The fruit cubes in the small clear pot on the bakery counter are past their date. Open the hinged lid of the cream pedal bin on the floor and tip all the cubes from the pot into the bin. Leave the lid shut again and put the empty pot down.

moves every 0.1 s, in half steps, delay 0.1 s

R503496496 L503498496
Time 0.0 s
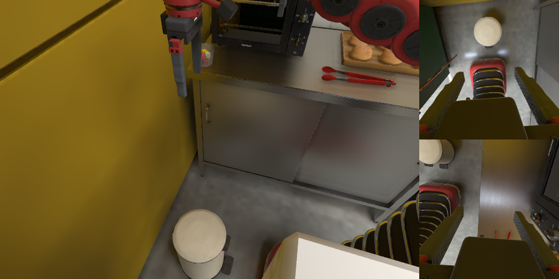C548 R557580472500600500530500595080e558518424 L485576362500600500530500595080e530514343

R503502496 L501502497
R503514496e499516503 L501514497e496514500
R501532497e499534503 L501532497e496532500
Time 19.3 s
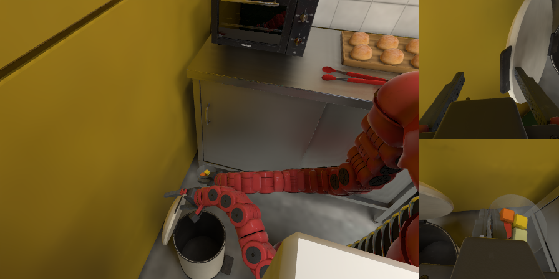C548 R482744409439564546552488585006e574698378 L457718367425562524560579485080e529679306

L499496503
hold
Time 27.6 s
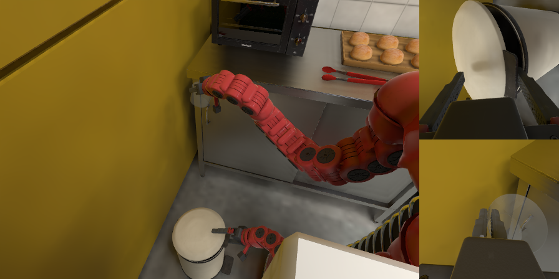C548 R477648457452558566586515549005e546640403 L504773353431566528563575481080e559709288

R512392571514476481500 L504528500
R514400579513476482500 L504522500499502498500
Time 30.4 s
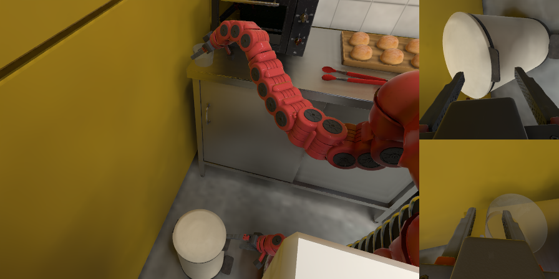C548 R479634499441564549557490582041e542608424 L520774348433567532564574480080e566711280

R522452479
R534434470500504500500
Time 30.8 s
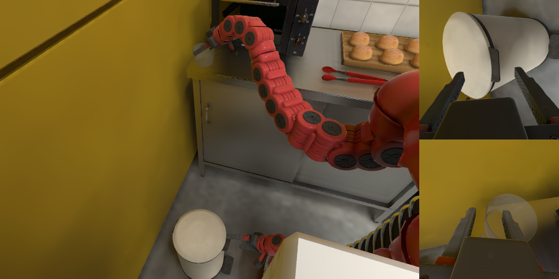C548 R483627495442564550558489581041e543608423 L520774348433567532564574480080e566711280

R541426462
R535436465500504500500
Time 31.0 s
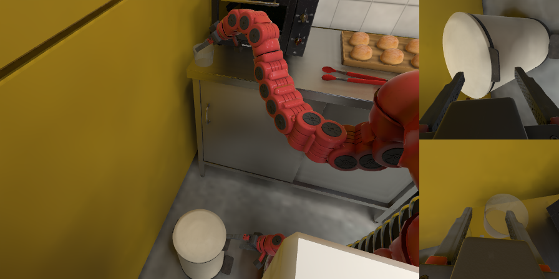C548 R488619491443563552560489579067e545605420 L520774348433567532564574480080e566711280

R529454475
R516472484498502501500
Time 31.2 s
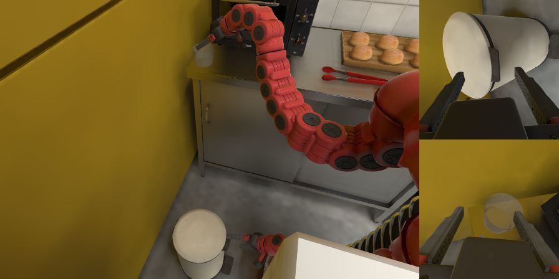C548 R490615490443563553561488579079e545604420 L520774348433567532564574480080e566711280

R507486492
hold
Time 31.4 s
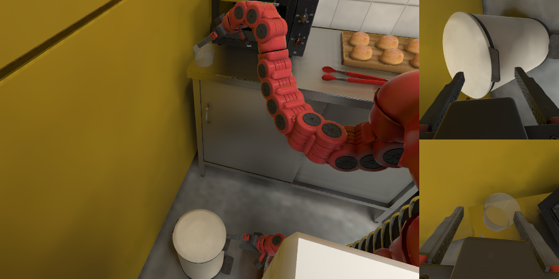C548 R491613489444563553561489578079e546603419 L520774348433567532564574480080e566711280

hold
hold
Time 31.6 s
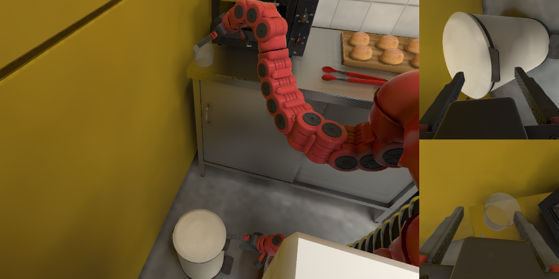C548 R491613488444563553561489578079e546602419 L520774348433567532564574480080e566711280

hold
R501498497
hold
hold
R503496496
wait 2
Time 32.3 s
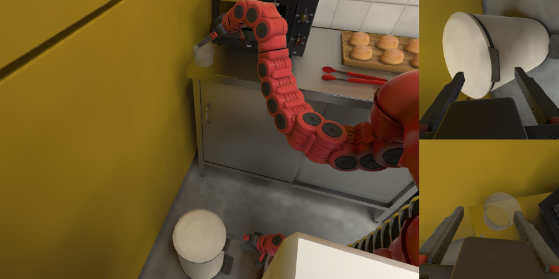C548 R491613488444564553561489578079e546602419 L520774348433567532564574480080e566711280

hold
hold
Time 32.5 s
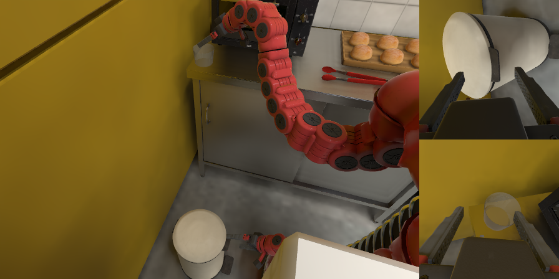C548 R491613488444564553561489578079e546602419 L520774348433567532564574480080e566711280

hold
hold
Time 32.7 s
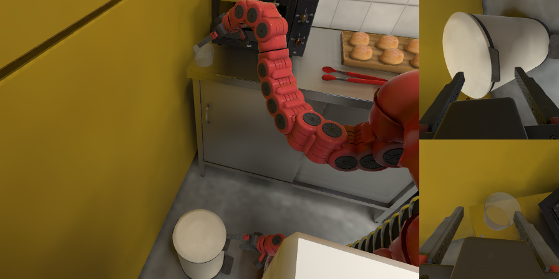C548 R491613488444564553561489578079e546602419 L520774348433567532564574480080e566711280

hold
hold
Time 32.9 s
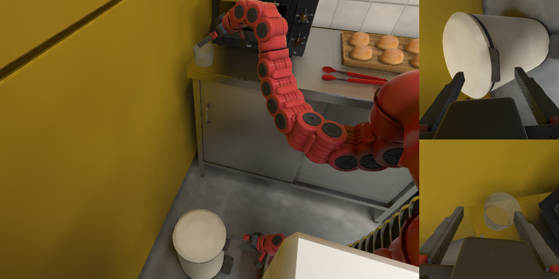C548 R491613488444564553561489578079e546602419 L520774348433567532564574480080e566711280

hold
hold
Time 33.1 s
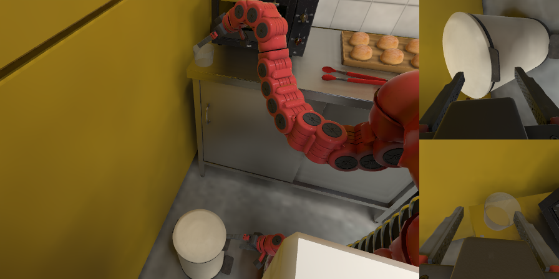C548 R491613488444564553561489578079e546602419 L520774348433567532564574480080e566711280

done
